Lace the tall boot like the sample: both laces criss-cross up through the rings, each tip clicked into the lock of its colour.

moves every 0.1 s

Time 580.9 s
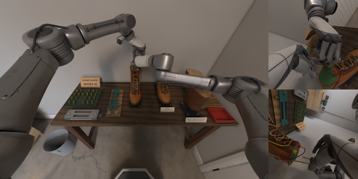C542 R503568398491531595400500490006t517535622i519569624m506547580r489543572e608561313 L503565407497593538401491515000t518458624i520443625m507452567r489454560e425523327 E500542

hold
R500499499
hold
hold
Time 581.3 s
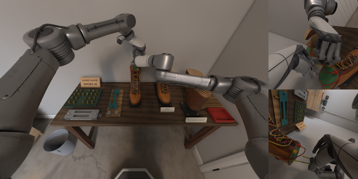C542 R503568398491531595400500490006t517535622i519569624m506547580r489543572e608561313 L503565407497593538401491514000t518458624i520443625m507452567r489454560e425523327 E500542

hold
R499499499
hold
hold
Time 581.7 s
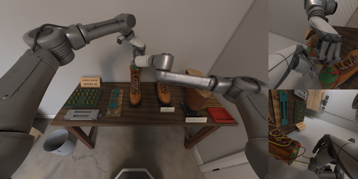C542 R503568398491531595400500490006t517535622i519569624m506547580r489543572e608561313 L503565407497593538401491514000t518458624i520443625m507452567r489454560e425523327 E500542

hold
R499500503504500499500
R499502508508500497500
R499503511508500497500
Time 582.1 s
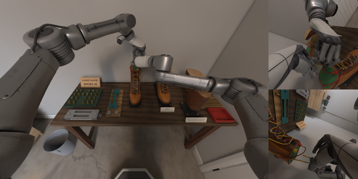C542 R503569400491526596400503490006t517535622i519569624m506547580r489543572e607564313 L503565407497593538401491514000t518458624i520443625m507452567r489454560e425523327 E500542

R498502511506500498500
R498501509
R499500506
R499499502
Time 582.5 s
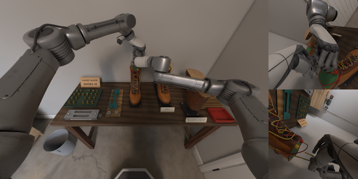C542 R502569404492521597401505491006t517535622i519569624m506547580r489543572e605566314 L503565407497593538401491514000t518458624i520443625m507452567r489454560e425523327 E500542

hold
hold
Rt500503500i500498499
Rt501504501i500496500
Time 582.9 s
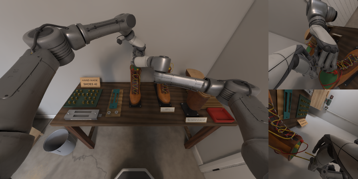C542 R502569405492521597401505491006t517535622i519568624m506547580r489543572e605566314 L503565407497593538401491514000t518458624i520443625m507452567r489454560e425523327 E500542

hold
Rt501505500i500497500
Rt501506500i500496500
Rt501506500
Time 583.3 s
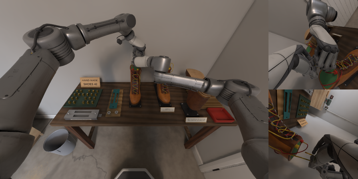C542 R502569404492521597401505491000t518541623i519565624m506547580r489543572e605566314 L503565407497593538401491514000t518458624i520443625m507452567r489454560e425523327 E500542

Rt501505500i501496500
Rt501506500i501495500
Rt501506500
Rt501502499i500498499
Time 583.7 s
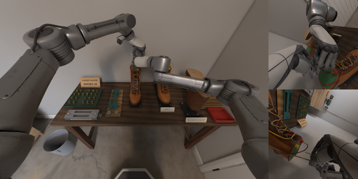C542 R502569404492521597401505491000t519546624i519562626m506546580r489543572e605566314 L503565407497593538401491514000t518458624i520443625m507452567r489454560e425523327 E500542

Rt501506497i500494496m500501499r500500498
Rm500500497r500500497
Ri501493498r500500497
Rm500500497r500500497 Lt501490496i501506496m500500501r500500501
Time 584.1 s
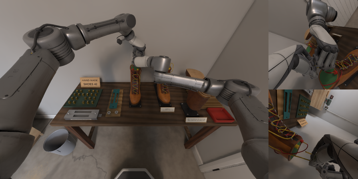C542 R502569404492521597401505491000t519546623i519561625m507547577r489543569e605566314 L503565407497593538401491514000t518458624i520443625m507452567r489454560e425523327 E500542

Rm500500497r500501497 Lt500496497i500500498m500502504r500501505
Lt499504498i499493499m500501507r500503507
Rr500501498 Lt499507499i499492500m500501511r500501506
Ri501494497m500500499 Lt499508499i499491500r500501506
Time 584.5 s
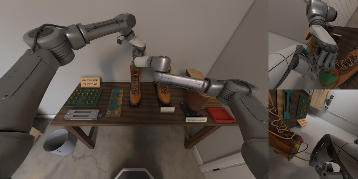C542 R502569404492521597401505491000t519546623i519561625m507547574r489545566e605566314 L503565407497593538401491514001t518462622i519436624m507454576r489456567e425523327 E500542

Lt499504500i499496500r500501505
Rt501507498m500501499 Lr500501504
Rr500500499 Lm500500501
Rm500500499 L498497497
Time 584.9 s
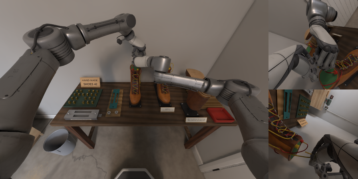C542 R502569404492521597401505491000t519546623i519561625m507548573r489545565e605566314 L503565407497593538401491514005t517465622i518433624m507453580r489457572e425523327 E500542

Ri501493497m500500499 L496493496501499501500
R499500499499500500500 L488488497504495501500
R499500499496500501500t501507497m500500499 L477485498509489500500
R499500499493500501500t501507497r500501499 L470488498511482497500e459485486
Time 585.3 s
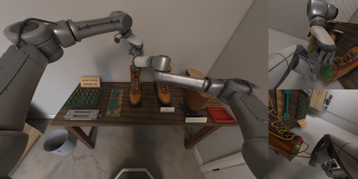C542 R502570405492525596401503490000t519546624i519561625m507547572r489545564e605565314 L496560407491589545401490502005t517465622i518433624m507454580r489457572e418519324 E500542

R498501499490500502500t501507497m500500499 L468495497511478491500e454487482
R499502499488500503500t501507497 L471500495509478484500
R500503500488500503500t501507497r500500499 L474503493507480480500
R500503501488500503500i501492496m500500499 L479506492506482477500
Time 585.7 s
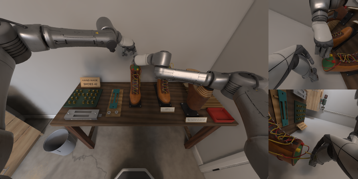C542 R502572405490540591401498490000t519546623i519561625m507548571r489545563e606557315 L485560406496584554406514470005t517465622i518433624m507454580r489457572e397516316 E500542

R499502500489500502500 L485508489506485474500e457554492
R500502500491500502500t501508497 L491512485506487472500
R500502499495500501500r500500499 L495516482507487471500
R500503499498500500500m500501499 L498518479508487470500
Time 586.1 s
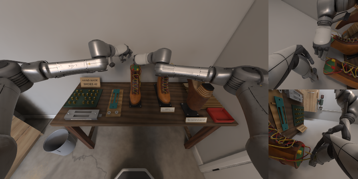C542 R502574405489550586401494491000t519547623i519561625m507547571r489545562e605551316 L483565399518576562427552457005t517465622i518433624m507454580r489457572e381545312 E500542

R500502499 L498520477508486468500
R501502499 L497521475509484468500
R501502498 L495522474509483469500
L494519478507484474500
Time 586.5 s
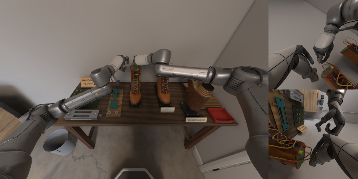C542 R502575405489550586401495491000t519547623i519561625m507548570r489545562e605551316 L482572388534556576468582453005t517465622i518433624m507454580r489457572e385595301 E500542

L495514487505487482500
R500500499 L497508494503492490500
L498505499
hold
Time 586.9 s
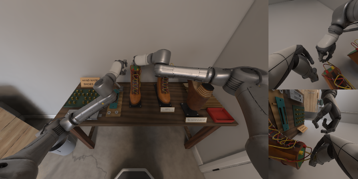C542 R502576405489550586401495491000t519547623i519561625m507548570r489545562e605552316 L481575386533549581483587454005t517465622i518433624m507454580r489457572e395614292 E500542

hold
hold
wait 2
R501499498 L500499500
R502499498
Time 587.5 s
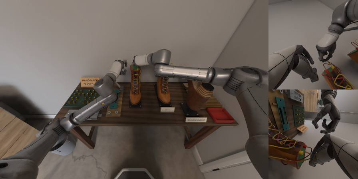C542 R502576405489550586401495491000t519547623i519561625m507548570r489545562e605552316 L481575387533549581483587454005t517465622i518433624m507454580r489457572e395614292 E500542

L501499499
R500499499
hold
hold
R500500499502500499500
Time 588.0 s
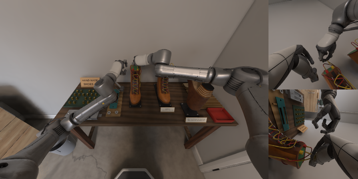C542 R503576405489550586401495491000t519547623i519561625m507548570r489545562e605552316 L481575387533549581483587454005t517465622i518433624m507454580r489457572e396614293 E500542

R501501499505500497500
R501502499506501496500
R501501499506501497500
R500500499
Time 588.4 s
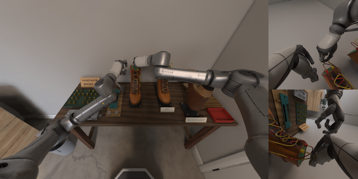C542 R503576405492544590400500491000t519547623i519561625m507548570r489545562e605555316 L481575387533549581483587454005t517465622i518433624m507454580r489457572e396614293 E500542

R500500499501500499500
hold
hold
R500501499
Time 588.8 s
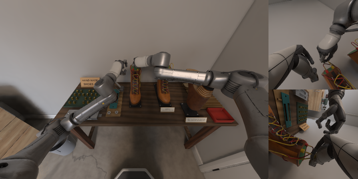C542 R503576405492543590400501491000t519547623i519561625m507548570r489545562e605556316 L481575387533549581483587454005t517465622i518433624m507454580r489457572e396614293 E500542

R500502500
R499503500
R499503499
R500503499
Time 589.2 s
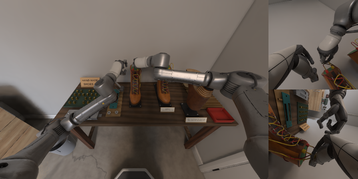C542 R503578406492543590400501491000t519547623i519561625m507548570r489545562e605557316 L481575387533549581483587454005t517465622i518433624m507454580r489457572e396614292 E500542

R500502499
hold
hold
hold
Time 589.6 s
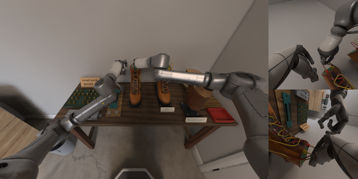C542 R503579406492543590400501491000t519547623i519561625m507548570r489545562e605558316 L481575387533549581483587454005t517465622i518433624m507454580r489457572e396614293 E500542

R500500499
R500502499
R500503499
R501503499
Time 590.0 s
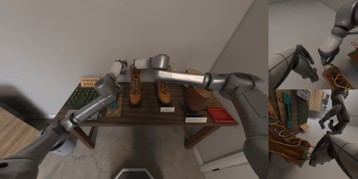C542 R503580406492543590400501491000t519547623i519561625m507548570r489545562e605558316 L481575387533549581483587454005t517465622i518433624m507454580r489457572e396614293 E500542

R500503498
R500503499
R500502499r500501500
Rt501509496i502491496m500500499r500501499
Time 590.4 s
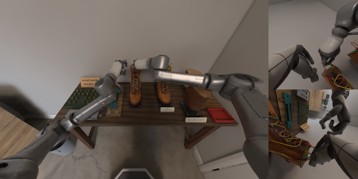C542 R503580406492543590400501491000t519546623i519561625m507548570r489546562e605559316 L481575387533549581483587454005t517465622i518433624m507454580r489457572e396614293 E500542

Rt501509496
Rt501509496m500500498
Rt501509496r500500499
hold
R501502499
R501502498
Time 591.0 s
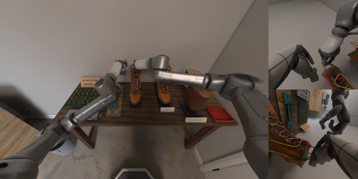C542 R503580406492543590400501491000t519547623i519561625m507548568r489546560e605559316 L481575387533549581483587454005t517465622i518433624m507454580r489457572e396614293 E500542

hold
hold
hold
hold
hold
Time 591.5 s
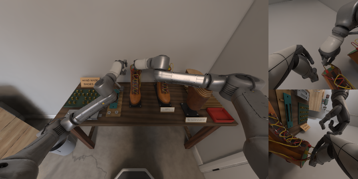C542 R503580405492543590400500491000t519547623i519561625m507548568r489546560e605559316 L481575387533549581483587454005t517465622i518433624m507454580r489457572e396614293 E500542

R500499499
hold
hold
R500500499
R500499499
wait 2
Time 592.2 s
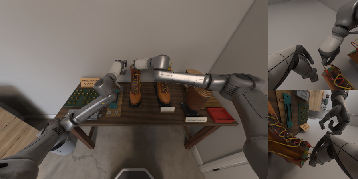C542 R503580405492543590400501491000t519547623i519561625m507548568r489546560e605559316 L481575387533549581483587454005t517465622i518433624m507454580r489457572e396614293 E500542

hold
Rt501508496i501492496
Rt500503498i500495497m500499503r500499503
Rt499494499i500501498m500498508r500499506
Rt498489499i499505499m500499508r500497510
Rt498489500i499506500
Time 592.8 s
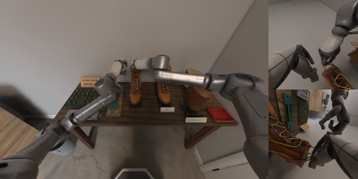C542 R503580405492543590400501491000t518540622i519564623m507547575r489544568e605559316 L481575387533549581483587454005t517465622i518433624m507454580r489457572e396614292 E500542

Ri499505500m500500502r500499505
Rt500497500i500502500m500500502
Rm500500502
R500499498i500499500m500500502
R500499496t500501500m500500502
